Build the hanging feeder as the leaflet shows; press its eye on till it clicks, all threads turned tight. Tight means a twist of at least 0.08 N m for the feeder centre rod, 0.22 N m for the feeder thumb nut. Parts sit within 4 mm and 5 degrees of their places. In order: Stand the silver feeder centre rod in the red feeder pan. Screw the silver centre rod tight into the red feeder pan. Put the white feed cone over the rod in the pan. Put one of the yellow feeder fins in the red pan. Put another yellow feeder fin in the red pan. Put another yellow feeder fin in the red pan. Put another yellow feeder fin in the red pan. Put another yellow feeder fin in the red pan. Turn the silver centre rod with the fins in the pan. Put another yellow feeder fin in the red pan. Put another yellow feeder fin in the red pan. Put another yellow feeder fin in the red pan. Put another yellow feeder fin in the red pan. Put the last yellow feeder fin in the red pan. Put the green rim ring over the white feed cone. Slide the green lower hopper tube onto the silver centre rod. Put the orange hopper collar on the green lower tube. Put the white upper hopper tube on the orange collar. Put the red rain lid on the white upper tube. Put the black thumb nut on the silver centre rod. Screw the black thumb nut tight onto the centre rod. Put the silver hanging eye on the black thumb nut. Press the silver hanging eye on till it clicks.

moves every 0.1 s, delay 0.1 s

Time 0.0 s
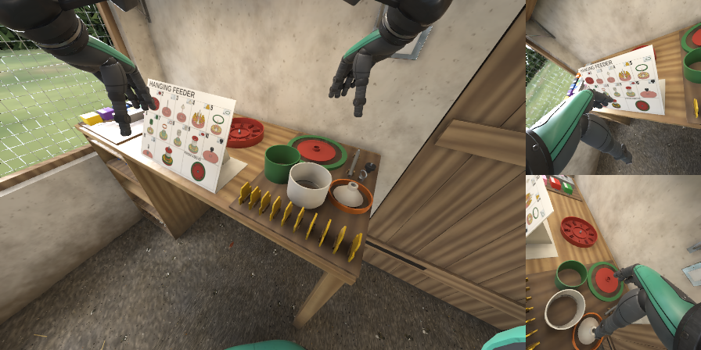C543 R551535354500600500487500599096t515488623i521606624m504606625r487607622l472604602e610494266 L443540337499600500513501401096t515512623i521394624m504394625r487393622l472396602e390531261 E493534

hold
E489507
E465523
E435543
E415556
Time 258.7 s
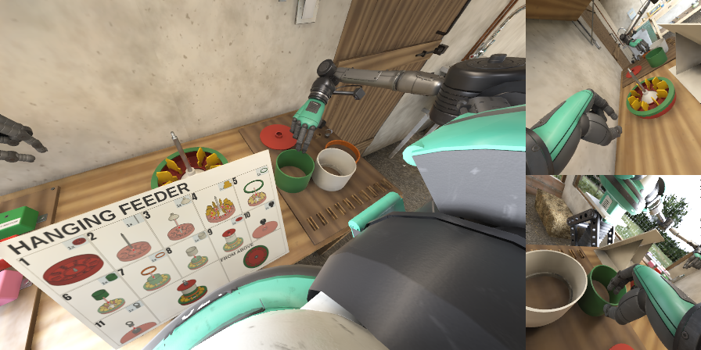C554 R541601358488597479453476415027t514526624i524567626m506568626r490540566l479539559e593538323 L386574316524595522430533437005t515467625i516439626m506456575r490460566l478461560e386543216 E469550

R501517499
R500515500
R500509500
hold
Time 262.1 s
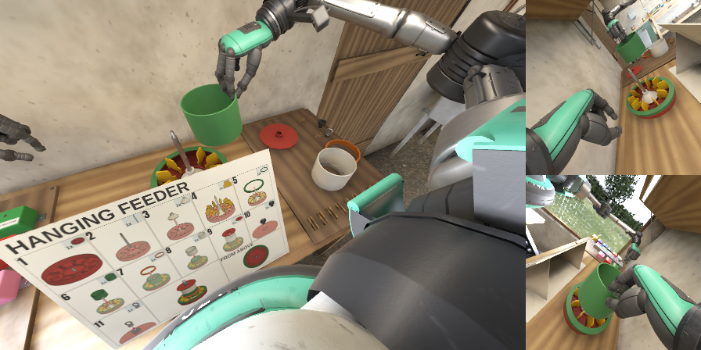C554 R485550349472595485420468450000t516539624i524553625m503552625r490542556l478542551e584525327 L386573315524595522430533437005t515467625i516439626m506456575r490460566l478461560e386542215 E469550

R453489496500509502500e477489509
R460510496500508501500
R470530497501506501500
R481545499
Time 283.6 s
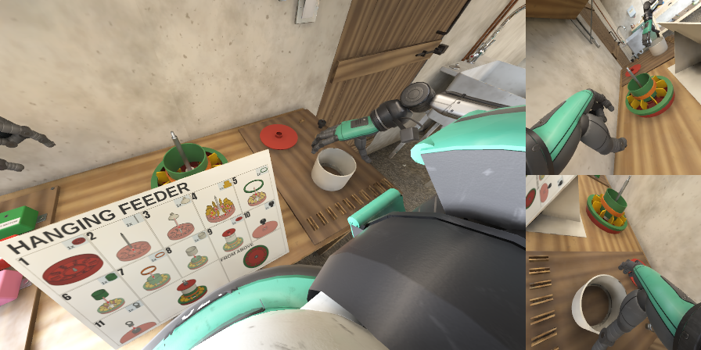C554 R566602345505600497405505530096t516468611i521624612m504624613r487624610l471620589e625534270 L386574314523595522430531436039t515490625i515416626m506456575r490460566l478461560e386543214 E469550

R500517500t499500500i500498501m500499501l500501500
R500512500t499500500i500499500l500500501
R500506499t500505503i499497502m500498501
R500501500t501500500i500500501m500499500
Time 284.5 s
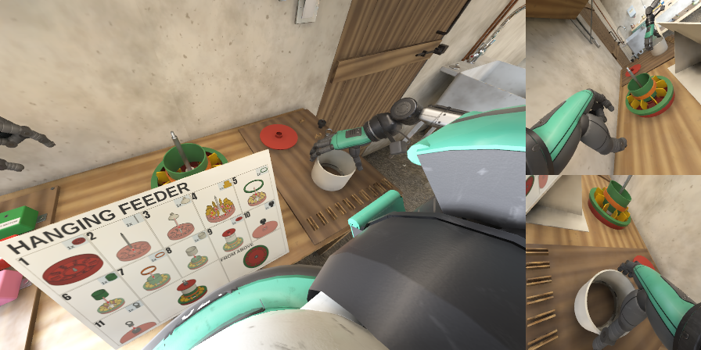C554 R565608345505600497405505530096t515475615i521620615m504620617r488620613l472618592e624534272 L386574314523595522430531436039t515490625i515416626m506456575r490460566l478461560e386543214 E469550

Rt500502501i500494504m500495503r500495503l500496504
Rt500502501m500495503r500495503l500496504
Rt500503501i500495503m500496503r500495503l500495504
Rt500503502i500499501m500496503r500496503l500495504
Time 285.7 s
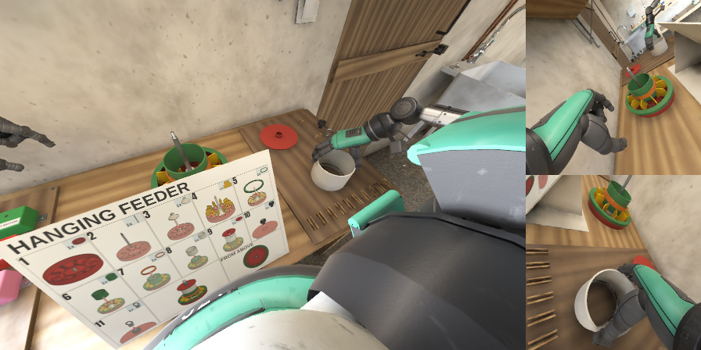C554 R565608345505600497405506530096t516481619i521614619m504614622r487610621l472605602e625534272 L386574314523595522430531436039t515490625i515416626m506456575r490460566l478461560e386543214 E469550

hold
hold
R501490500
R499477500
R491467502501497501500t497512503r501494501
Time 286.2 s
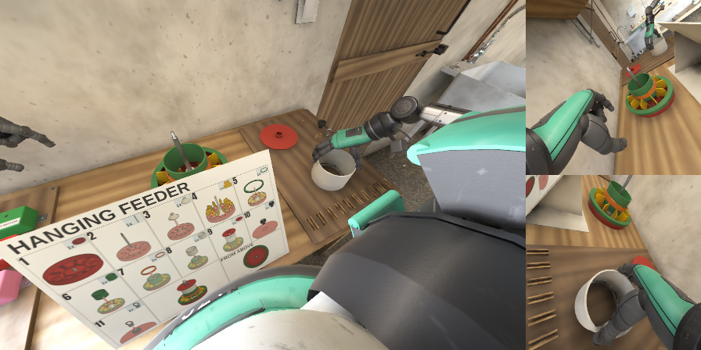C554 R566605345505600497405506530096t516480619i521613620m504613622r487609621l472605602e625534271 L386574314523595521430531436039t515490625i515416626m506456575r490460566l478461560e386543214 E469550

R481462505500494501500
R468463507500493500500e497502522
R458467509500493500500t496511502r501495501e494504532
R453471508500494500500
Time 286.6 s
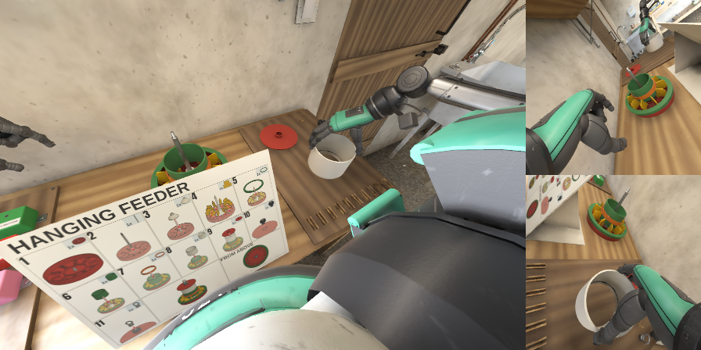C554 R555590347505600499403505522096t516481619i521613620m504613622r487609621l472605602e623534279 L385574315523595522430531436039t515490625i515416626m506456575r490460566l478461560e386543215 E469550

R451474506500496500500
R450475504500497501500
R449476502500497501500
R449476501500497500500t496509502m501493501r502494502
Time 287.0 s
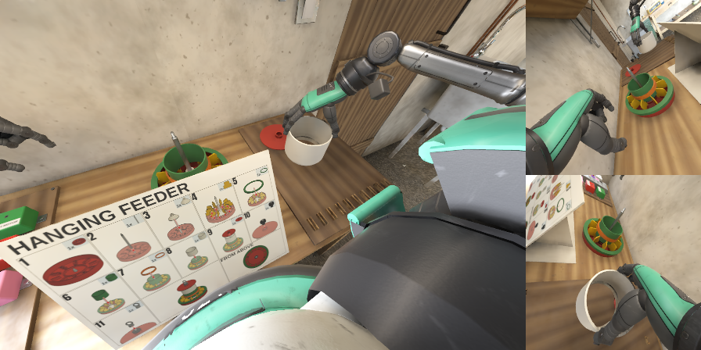C554 R534578349505600498401505515096t515481619i521613620m504613622r487609620l472605602e617533296 L386574314523595521430531436039t515490625i515416626m506456575r490460566l478461560e386543214 E469550

R450477500500497500500
R450477499
R449477497501498501500
R449477495501498501500
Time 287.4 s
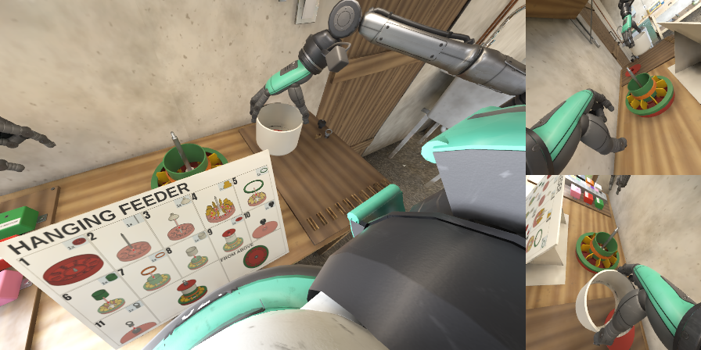C554 R512568349506600498401506512096t515481619i521613620m504613622r488609621l472605602e604532313 L386574314523595521430531436039t515490625i515416626m506456575r490460566l478461560e386543214 E469550

R450478495500498501500t497508502r501493502
R450478494500498501500e460488530
R449478494500497500500
R450478493501497500500
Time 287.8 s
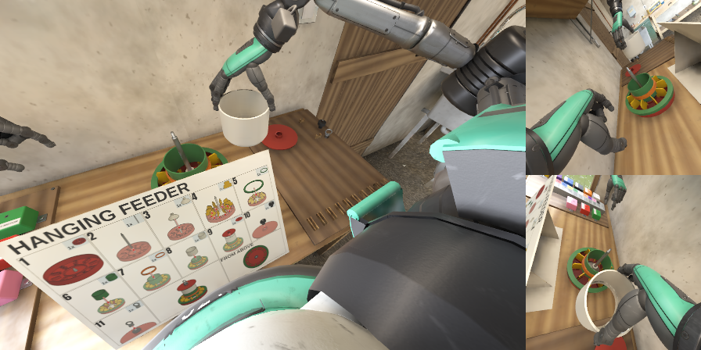C554 R490558347506600499401506508096t515480619i521613620m504613622r487609621l472605602e586527326 L386574314523595521430531436039t515490625i515416626m506456575r490460566l478461560e386543214 E469550

R450479492501497501500
R449481491500496501500
R449485490500496501500e451487511
R451496491500496500500e456490507
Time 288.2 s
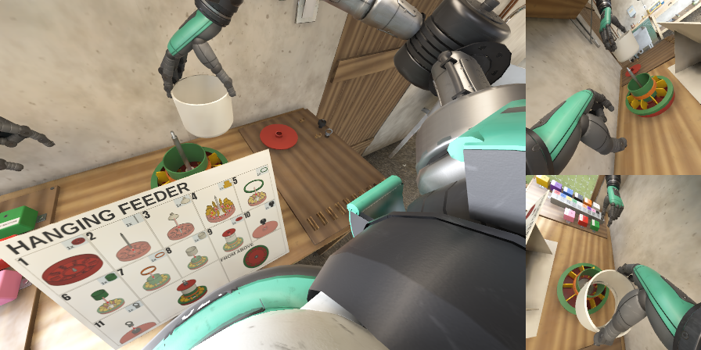C554 R467550343506600499400506503096t515480619i521613620m504613622r487609621l472605602e565522333 L386574314523595522430531436039t515490625i515416626m506456575r490460566l478461560e386542214 E469550

R455511492500497500500
R468531495501498501500r501492502
R483546498
R494547500500500501500
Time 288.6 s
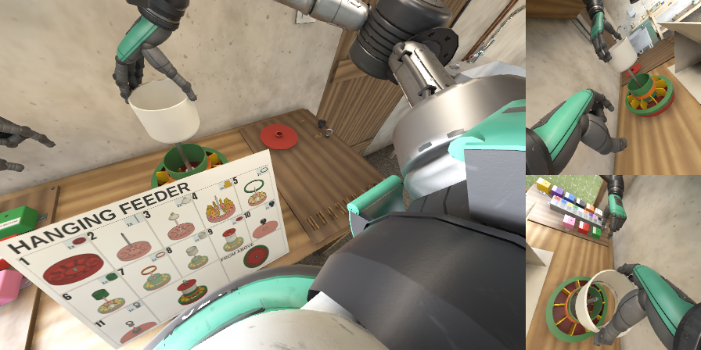C554 R450558340506600500400506499096t515480619i521613620m504613622r487609621l472605602e553525335 L386574314523595522430531436039t515490625i515416626m506456575r490460566l478461560e386543214 E469550

R499540501e502513501
R500529500e501510501
R499518499e502506500
R500509499e501504500
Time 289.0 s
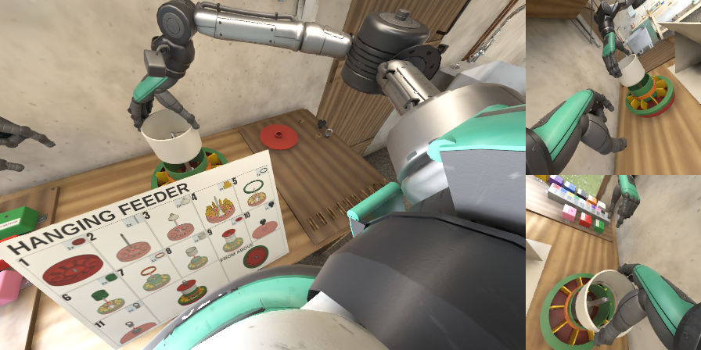C554 R449573340506600500400506499096t515480619i521613620m504613622r487609621l472605602e553530335 L386574314523595521430531436039t515490625i515416626m506456575r490460566l478461560e386542214 E469550

R500500500
hold
hold
Rt498508502
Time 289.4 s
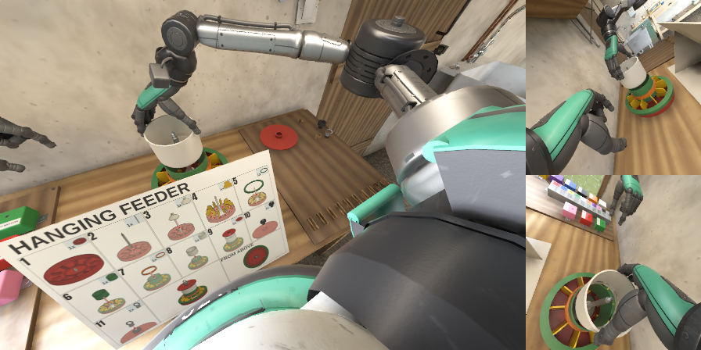C554 R449575341506600500400506499096t515480619i521613620m504613622r487609621l472605602e553531335 L386574315523595521430531436039t515490625i515416626m506456575r490460566l478461560e386543214 E469550

hold
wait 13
R501503499499500499500
R502507499497500499500
R501510499497500499500
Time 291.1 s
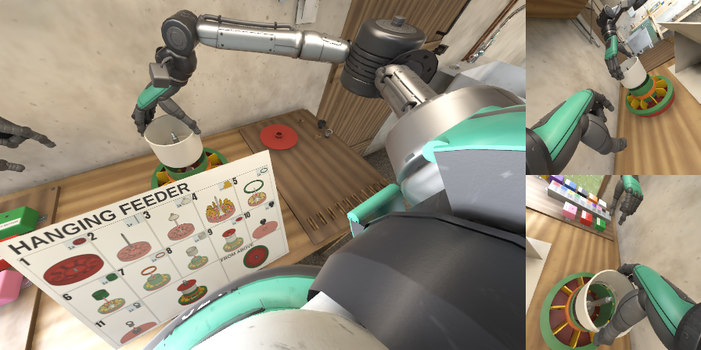C554 R449576340507600499400507499096t515480619i521613620m504613622r487608621l472605602e553531336 L386574315523595522430531436039t515490625i515416626m506456575r490460566l478461560e386543214 E469550

R500510500
R499510501
R498509501i498490504m501493502
hold
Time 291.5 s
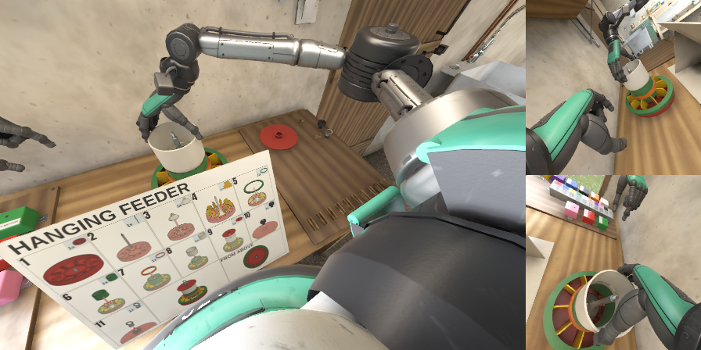C554 R449581341507600496400507499096t515480619i521613620m504613622r487608621l472605602e552534336 L386574315523595522430531436039t515490625i515416626m506456575r490460566l478461560e386543214 E469550

hold
R500500500
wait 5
R500501500t498505502i499495502m501497501r501496501
R500501500500499500500t500501500i500500501m500500501r500500501
R500500500500498499500t500499499i500501499m500501499r500501499l500501499
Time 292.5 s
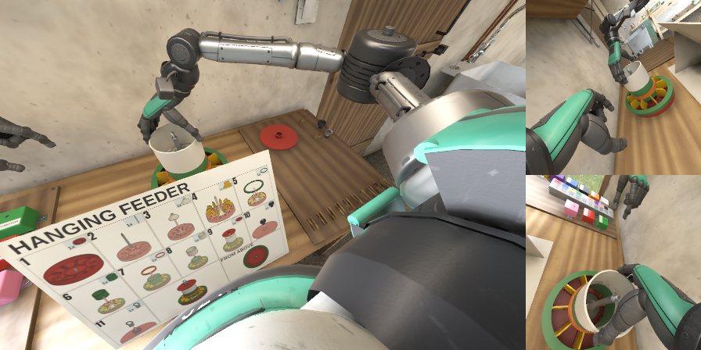C554 R448581341507600497400507499096t515479619i521613620m504612623r487608621l472605602e552534336 L385574315523595522430531436039t515490625i515416626m506456575r490460566l478461560e386543214 E469550

R500501500500498499500t500499499i500500499m500502498r500502499l500502499
R500501500500498500500t500498499i500500499m500502498r500502498l500503498
R500498500t499498498i500502498m500503498r500503498l500503498
R500489500t501493495i500508494m500508494r500511493l500509493
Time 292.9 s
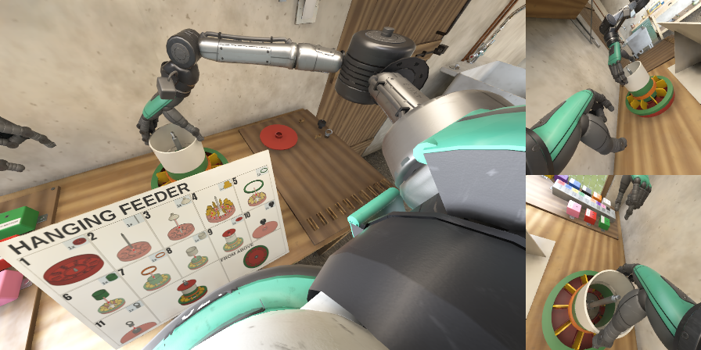C554 R448582341507600497400507496096t516477617i521615619m504615621r487610620l472607600e552534336 L386574315523595521430531436039t515490625i515416626m506456575r490460566l478461560e386543214 E469550

R500480500t500492494i500508494m500509493r501509494l499513489
R500477500t499495496r501509494
R500480500r500506495
R500488500
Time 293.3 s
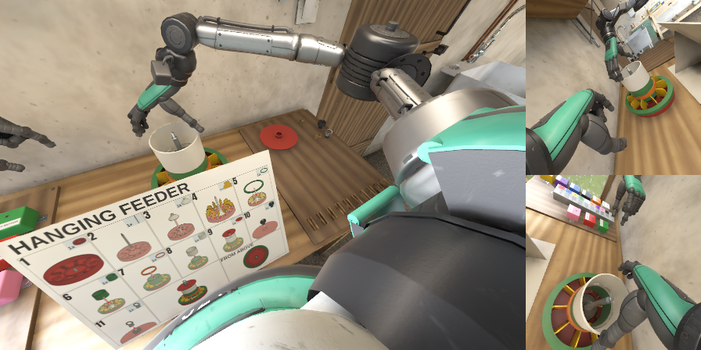C554 R448574341507600497400507496096t515469612i521623613m504624614r488621613l471620590e552531336 L386574315523595522430531436039t515490625i515416626m506456575r490460566l478461560e386543214 E469550

hold
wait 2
Rt500501501i500499501
Rt500504503i501495504m500497502r500491504l500498502
Rt503509507i502489509m501492506r500456506l501479514
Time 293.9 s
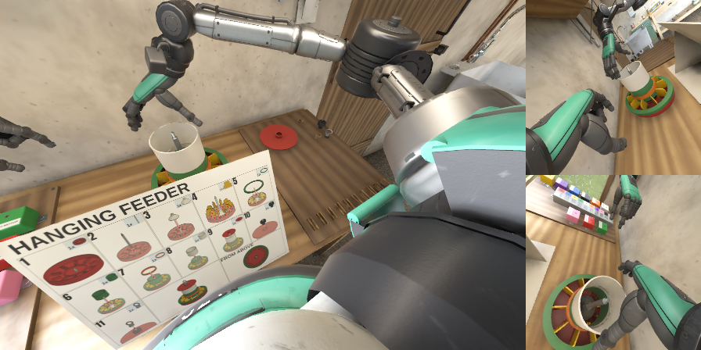C554 R448572341507600497400507496096t515470612i521623613m504624614r487624610l471620589e551531336 L386574315523595522430531436039t515490625i515416626m506456575r490460566l478461560e386543214 E469550

Rt501514509i502488509m502486510r501424482l505443513
Rt500514508i501487507m502485509r502431459l508425484
Rt501510504i501491504r500463454l506444457
Rt499505502r500491474l503477462
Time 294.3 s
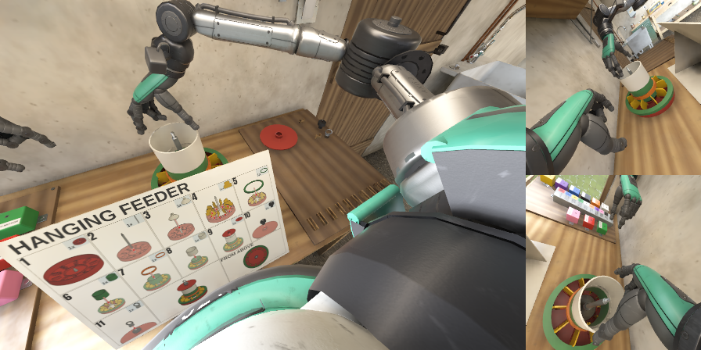C554 R448572341507600497400507496096t516485622i523609623m506609624r488543585l477548591e551531336 L386574315523595522430531436039t515490625i515416626m506456575r490460566l478461560e386543214 E469550

Rr501499490l500497480
Rr501501497
Rr501500498l500501497
R505496503t500510501i500495501m500494500l501501498e504495500
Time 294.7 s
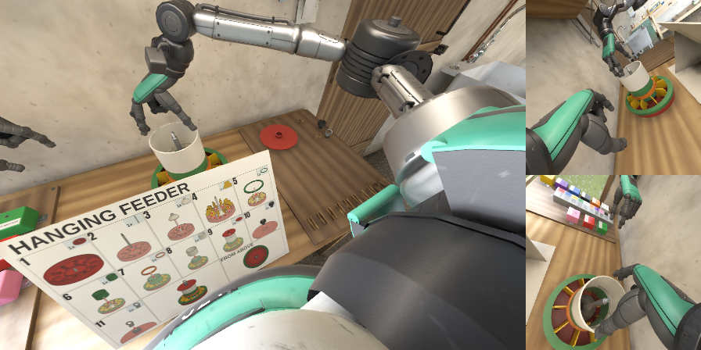C554 R448572341507600497400507496096t515488623i524606624m506606625r490541567l478538561e551531336 L386574315523595522430531436039t515490625i515416626m506456575r490460566l478461560e386543214 E469550

R514489509t500512501i500489501m500488500
R525489516500500501500t500511501i500486501m500487500l501500500
R535495523501500502500t500511500i500488500m500488500
R542504527501501502500t500513500i500489500m500488500
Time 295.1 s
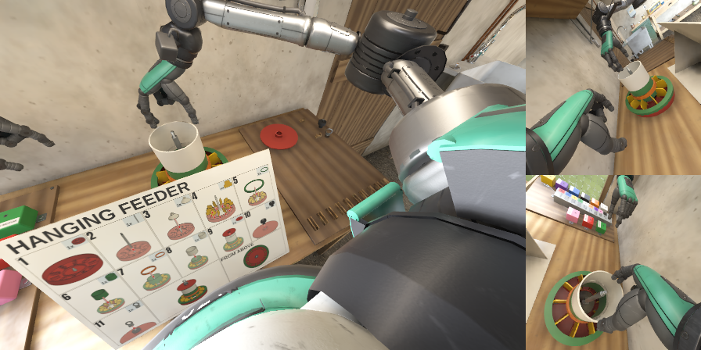C554 R456568346506600497400506496078t515500624i524593626m506594625r490540567l479539560e561530335 L386574314523595522430531436039t515490625i515416626m506456575r490460566l478461560e386542214 E469550

R543509528501501502500t500512500i500489500m500488500e536506493
R541513527500500502500t500512500i500488500m500488500e532506492
R540516526500500502500t500501500i500499500m500499500e530507491
R539521525501501501500t500506500i500498500m500498500r500500498l500500499
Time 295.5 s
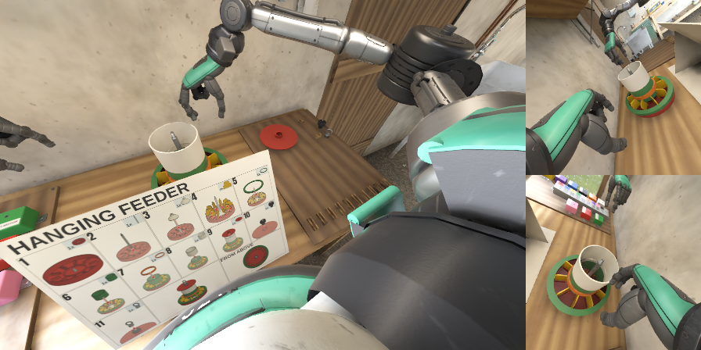C554 R474573358502600498400502496049t515515624i524579626m506579625r490540567l479539560e576533332 L385574315523595522430531436039t515490625i515416626m506456575r490460566l478461560e386543214 E469550

R537524525501501501500t500501500i500496500m500496500r500500499l500500499
R536526525t500503500m500495500l501500500
R535527525500500501500i500499500m501500500l500500501
R534527526t500508499i499497499m500498499r500500499l500500499
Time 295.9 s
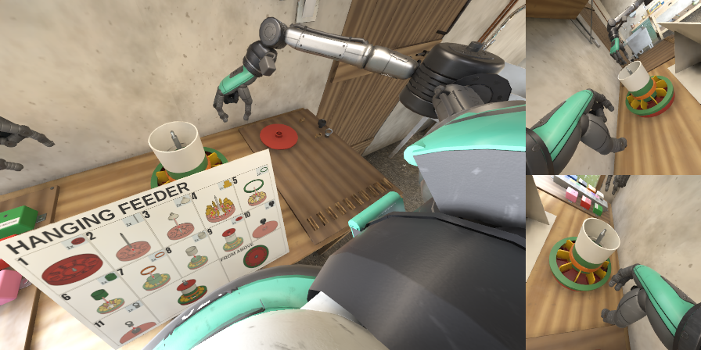C554 R490583369500600499400500497044t515517625i524576626m506576625r490540566l479539559e585537328 L386574314523595522430531436039t515490625i515416626m506456575r490460566l478461560e386542214 E469550

R534527527t500501500i500499500m500498500r500500501l500500501
R534526527501500500500t500503500i500497500r500500501l501500500
R534526527501501501500t500498500i501500500r500500501l500500501e504505497
R534526527e500503500
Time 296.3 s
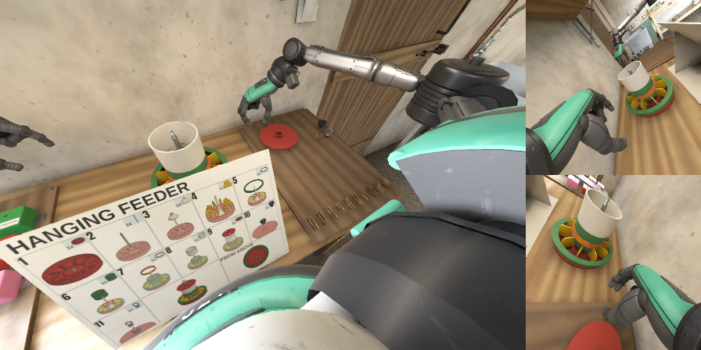C554 R505595381499600499400499497038t515520624i524574625m506574625r490540566l479539560e588541326 L386574314523595522430531436039t515490625i515416626m506456575r490460566l478461560e386542214 E469550

R533526527i500501500e496507501
R531526526501500501500e494511502
R528524524e491510504
R523521518
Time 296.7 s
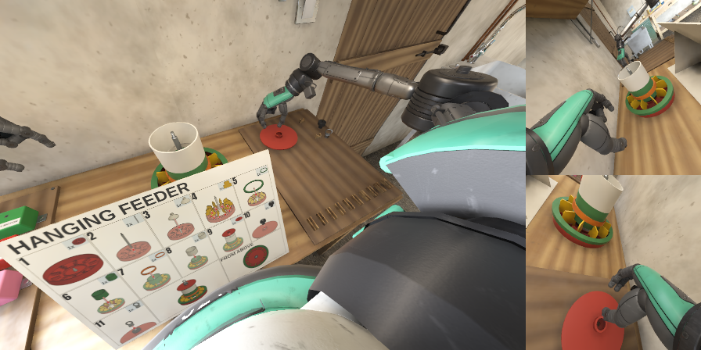C554 R519606393497600500400497498040t515519624i524575625m506574625r490540566l478539560e585545327 L386574314523595522430531436039t515490625i515416626m506456575r490460566l478461560e386543214 E469550

R515516512
R508510506
hold
hold
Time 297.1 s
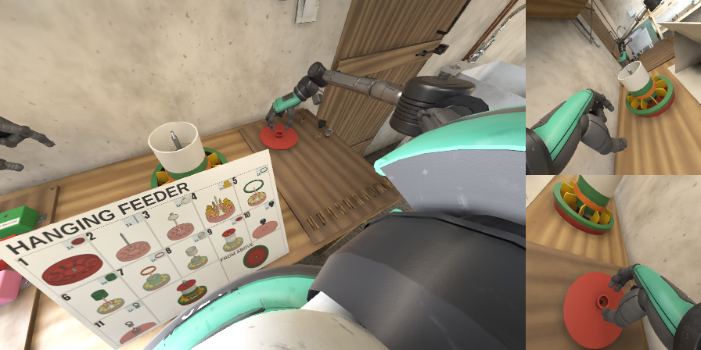C554 R525612398497600500400497498040t515519624i524575625m506574625r490540566l478539560e582547327 L386574314523595522430531436039t515490625i515416626m506456575r490460566l478461560e386543214 E469550

hold
hold
hold
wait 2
R500507500500500501500
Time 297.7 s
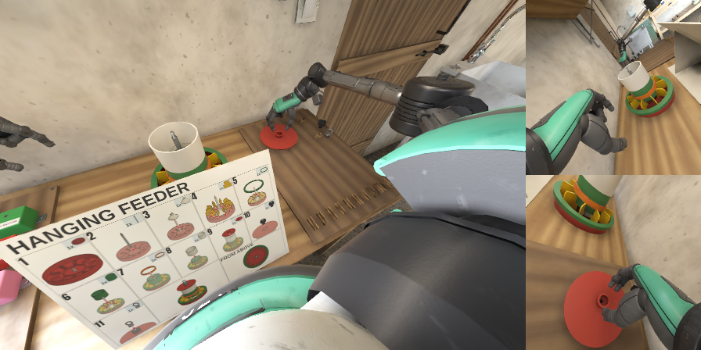C554 R524612398497600500400497498040t515519624i524575625m506574625r490540566l478539560e582547328 L386574314523595522430531436039t515490625i515416626m506456575r490460566l478461560e386543214 E469550

R500515500
R500518499
R501515500
R501509500
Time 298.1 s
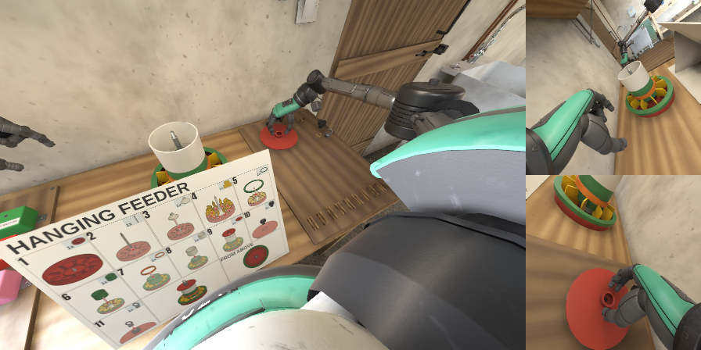C554 R524619398496600500400496498040t515519624i524575625m506574625r490540566l478539560e580550328 L386574314523595521430531436039t515490625i515416626m506456575r490460566l478461560e386543214 E469550

hold
hold
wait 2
Rt500505500i500495500m500495500
R500500500500499500500
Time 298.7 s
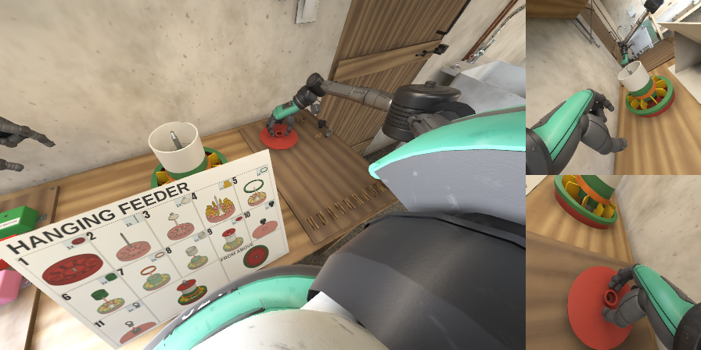C554 R524620398496600500400496498038t515520624i524574625m506573625r490540566l478539560e580550328 L386574314523595522430531436039t515490625i515416626m506456575r490460566l478461560e386543214 E469550

Ri500495500m500495500
R500499500500498500500t500504500i500495500m500495500
Ri500495500m500495500
R500500500500499500500t500503500i500495500m500495500
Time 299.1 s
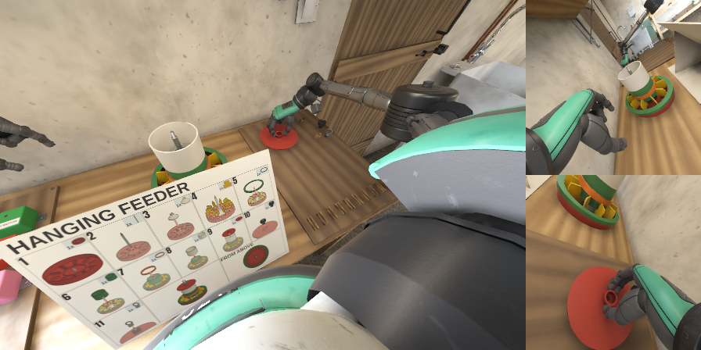C554 R524620398496600500400496496027t515525624i524567626m506567625r490540566l478539560e579550328 L386574314523595522430531436039t515490625i515416626m506456575r490460566l478461560e386543214 E469550

R500500500500498500500i499498499m500499499
Rt501511497i499496498m500496498r500500497l500500498
R500500500500498500500t502519495i499493498m500493497l501500497
R500498499t502520494i499491498m500492497r500500497
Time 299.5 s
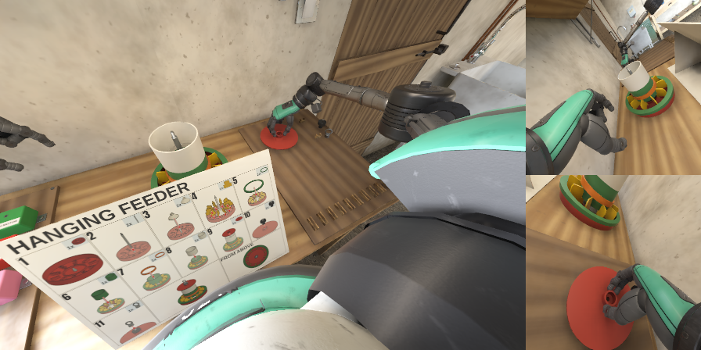C554 R524620398496600500400496493025t515526624i524567625m506566625r490540564l479539558e578551328 L386574314523595522430531436039t515490625i515416626m506456575r490460566l478461560e386543214 E469550

R500488499i499490498m500491497r500500497l501501497
R499478499t501518495i498489497r500500497
R491471493500498500500r500500497l501500498
R482467486r500500497l500500498
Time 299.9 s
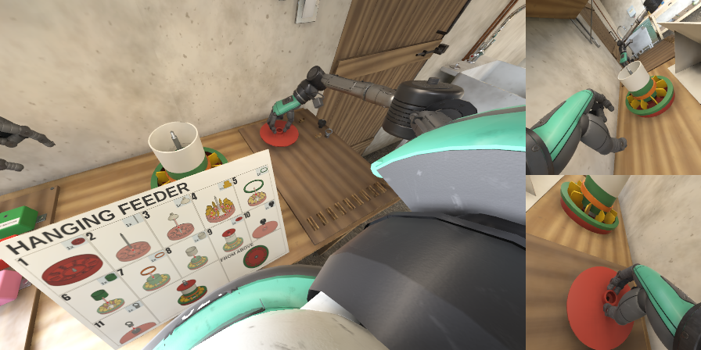C554 R523612396496600500400496491024t515527624i524566625m507566625r490540561l479540555e581548328 L386574314523595521430531436039t515490625i515416626m506456575r490460566l478461560e386543214 E469550

R475465480500498500500e512485497
R470466477r500501497l500500498e510485497
R467466476499499501500e506487498
R467466477l500501498
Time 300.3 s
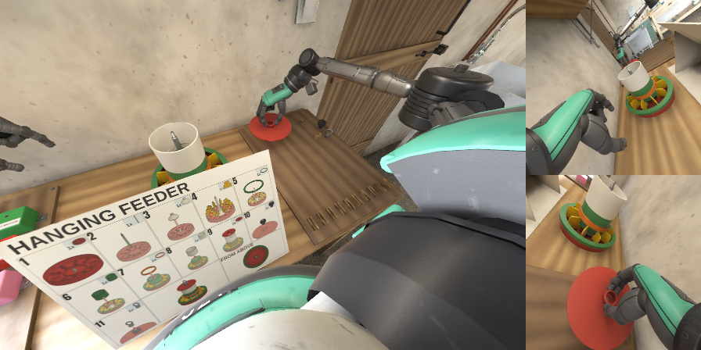C554 R511598387496600500401496489024t515527624i524566625m507566625r491541558l479540553e585542327 L386574314523595521430531436039t515490625i515416626m506456575r490460566l478461560e386543214 E469550

R466465479500498500500
R465465481500498500500r499501499
R464465483499498500500
R464465484499497500500
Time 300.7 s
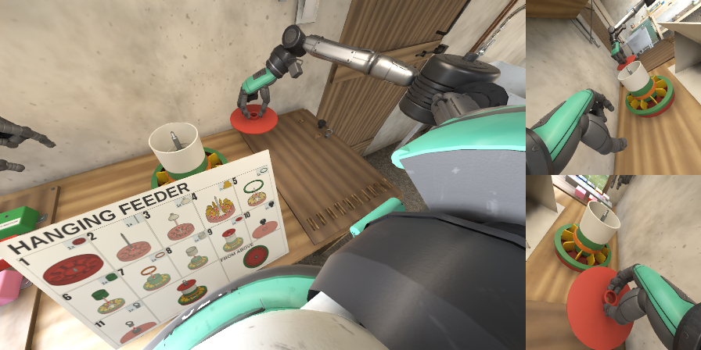C554 R496583378497600499401497487024t515527624i524566625m507566625r490542557l478541551e582538329 L386574315523595521430531436039t515490625i515416626m506456575r490460566l478461560e386543214 E469550

R462467483500496501500r500502499l500501499e480489509
R461470481500495501500e478488509
R461475477500495500500e477490508
R461479472500496500500e479492506
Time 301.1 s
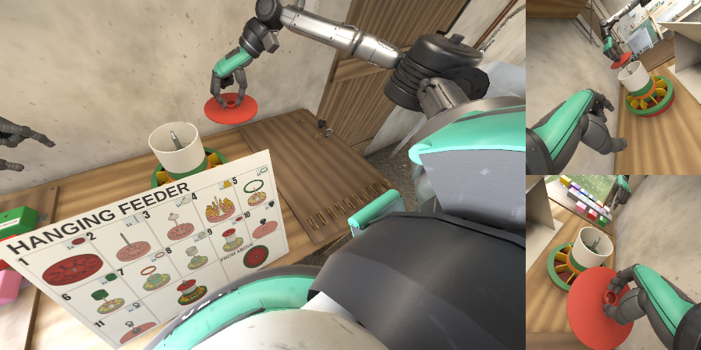C554 R479570369497600499402497480024t515527624i524566625m507566625r490543556l478542551e572533333 L386574314523595521430531436039t515490625i515416626m506456575r490460566l478461560e386543214 E469550

R461482469500496500500
R462485467500496500500
R463488465500496501500
R464491465500496501500e479494503
